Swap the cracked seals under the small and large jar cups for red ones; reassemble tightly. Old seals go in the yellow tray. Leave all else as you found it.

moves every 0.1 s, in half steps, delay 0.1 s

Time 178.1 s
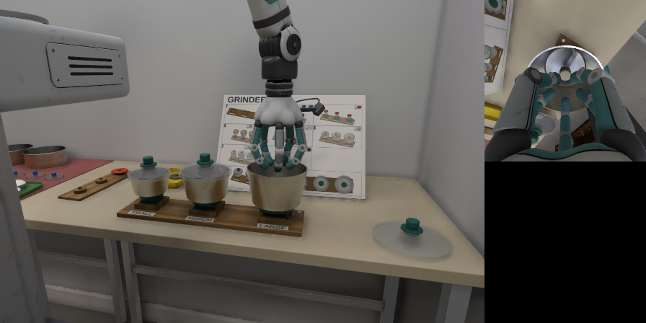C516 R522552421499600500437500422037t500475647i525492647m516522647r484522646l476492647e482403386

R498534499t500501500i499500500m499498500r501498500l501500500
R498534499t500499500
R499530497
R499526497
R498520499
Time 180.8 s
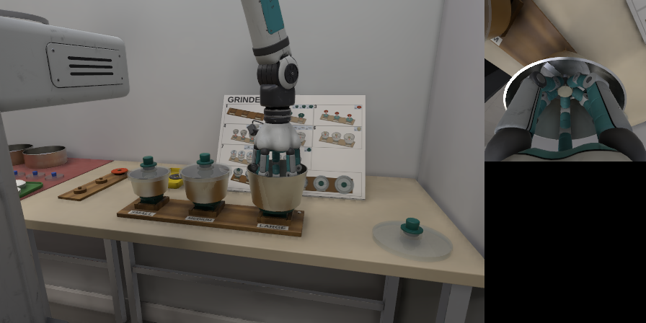C516 R522564421500600500598500482021t500482646i517495646m511515646r489516645l483493646e486411391

R501496498500396500500
R501496498500396500500i467508474r519472475l534515472
R501496498500398500500
R501496498500398500500
R501496498500396500500
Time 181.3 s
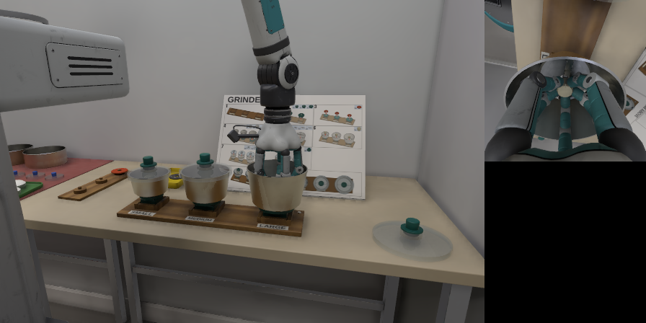C516 R522564421500600500570500572021t500482646i517495646m511515646r489516645l483494646e486411391

R501496498500396500500
R501496498500396500500
R503496499500396500500
R501496498502396501500
R500496500502396501500
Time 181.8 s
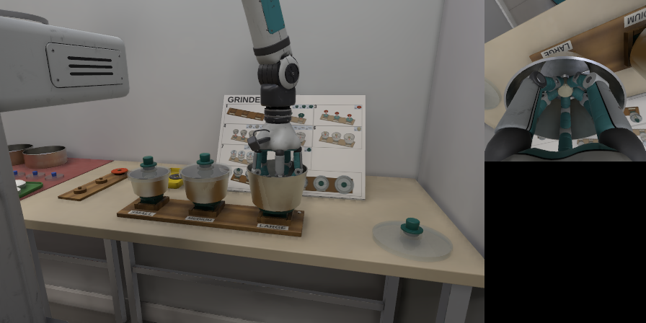C516 R522564421500600500479500598021t500482646i517495646m511515646r489516645l483494646e487411391

R500496500501396498500
R500496500501396498500t500525483i466508474r518471475l533516473
R500496500500398500500
R500496500500406500500
R500496500500420500500
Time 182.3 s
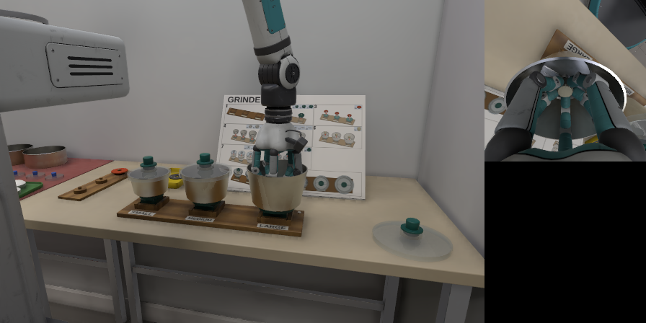C516 R522564421499600500408500539021t500482646i517495646m511515646r489516646l483494646e487411391

R500496500500450500500
R500496500500480500500
hold
hold
Rt500516491i478505486m487481486r511480487l522510486
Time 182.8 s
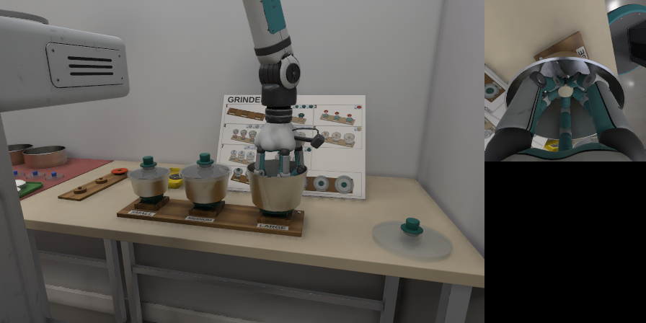C516 R522564421499600500400499508021t500482646i517495646m511515646r489516646l483494646e487411391

R498492499t500503498i496501498m497496498r502496498l504502498
R498486499t500499500i501500500m500501500r500501500l499500500
R498482499501506498500
R498478499501532498500t500500499i500500499m500500499r500500499l500500499
R497480498500562500500t500499499r500500499l500500499
R497490498499584502500t500497500i502499500m501502499r498502500l497499500
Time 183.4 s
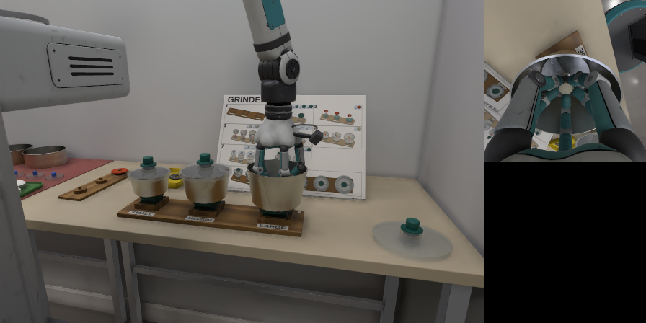C516 R523560421500600500403500524025t500481646i519494646m512517646r489518646l481494646e485408389

R498498499500598500500t500496500i504498500m502503500l495499500
R499500497500602500500t500496501i504498501r498502501
R497500496500604500500m502502501
R499498497500604500500
R498498499500604500500i501500500r499500500
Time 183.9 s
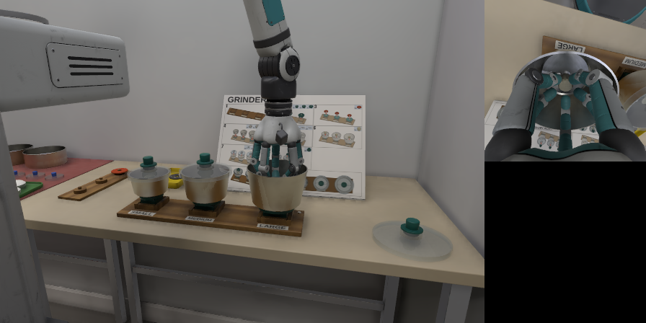C516 R522560421500600500462500592032t500476646i523493647m514519646r486520646l477493646e485408389

R498498499500604500500
R498498499500604500500
R499498497500604500500
R499498497500604500500
R498498499500604500500
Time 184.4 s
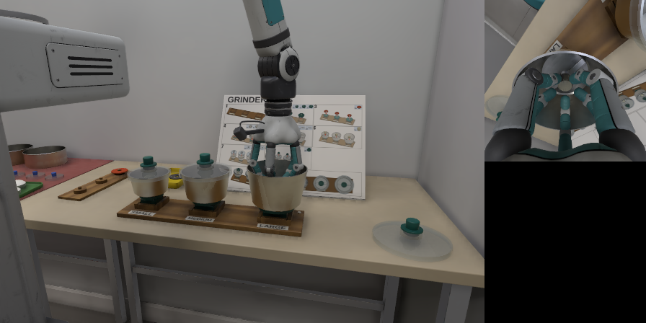C516 R522560421500600500555500583033t500476646i523493646m515520647r486520646l476493646e485408389

R498498499500604500500
R498498499501602498500
R499500497501602498500
R499498497500604500500
R499498497500604500500
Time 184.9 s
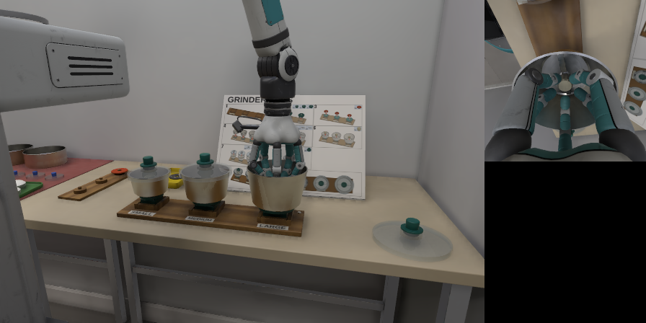C516 R522560421500600500600500501033t500476646i523493646m515520647r486520646l476493646e485408390

R498498499500604500500
R498498499500604500500
R500498500501604498500
R499498497501604498500
R499498497500604500500
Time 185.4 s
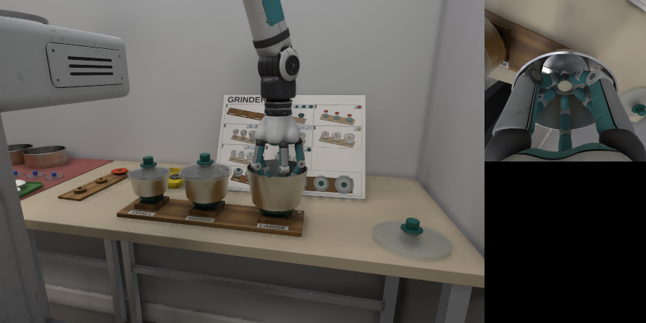C516 R522560421500600500556499417033t500476646i523493646m515520647r486520646l476493646e485408390

R498498499500604500500
R498498499500604500500
R498498499500602500500
R499498497500594500500
R499500497501580498500
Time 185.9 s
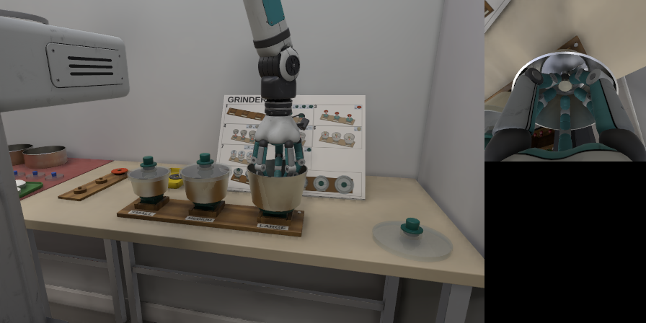C516 R522560421500600499464499407033t500476646i523493646m515520647r486520646l476493646e485408390

R498504499501550498500
R498510499500518500500
R498514499
R498512499500500500500
R498506499
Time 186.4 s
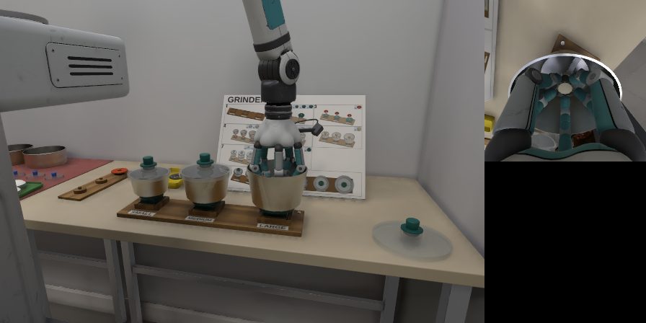C516 R522563421500600500437499422033t500476646i523493646m515520647r486520646l476493646e486410391

Rt500499500
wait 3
Rt500499501
R501498498
hold
hold
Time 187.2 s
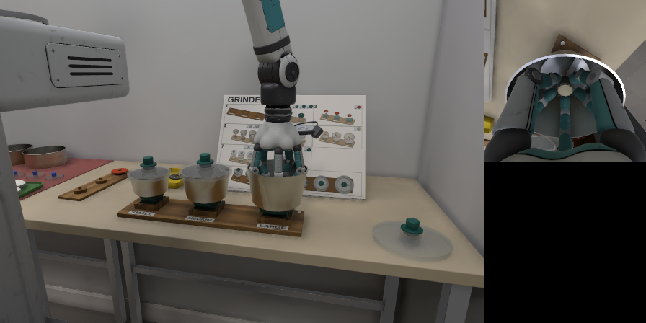C516 R522563421500600500437500422034t500475647i523493646m515520647r486520646l476493646e486410391

hold
R498500499t500504500i498501500m498498500r501498500l502500501
Rt500506499i496501500m497496500r503496500l504501500
R498500499t500506499i496501500l504501500
R498500499500494500500t500506500i495501500m497496500r503496500l505502500
R499498497500468500500t500500501i495501500r500500499l504501500
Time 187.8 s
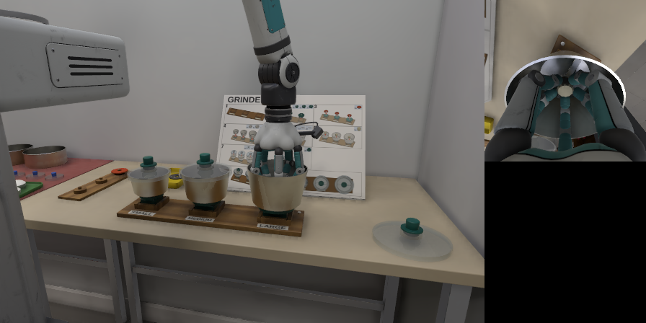C516 R522563421500600500438500422026t500480647i520494647m512517647r487517647l480493646e486411391

R499498497500440500500t500499500i498501500m500500499l505502500
R498500499500416500500t500506497i494502497m495493496r505493497l507502497
R498500499500402500500t500515492i483505490m489484489r513484490l517506489
R499498497500398500500t500521488i474508482m483476482r518477483l526509481
R499498497500396500500t500522487i472508480m483475480r518476481l527510480
